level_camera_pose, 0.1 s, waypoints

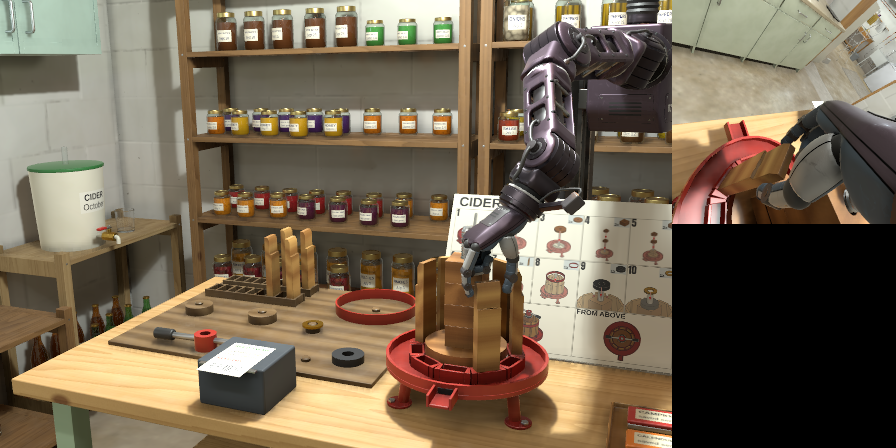R 211 319 996, 0 100 1, -97 0 -24, 29, tips 13 11 104, 13 68 105, 6 37 60, -8 34 52, -19 34 47. Base. Camera 526, 0 22 98, 100 2 0
R553580499500600501403500476029t500500500i500500500m500500500r500500500l500500500 B500500500

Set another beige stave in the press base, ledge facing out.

R553566499500600501403500477031i500502500m500500502r500500502l501498502
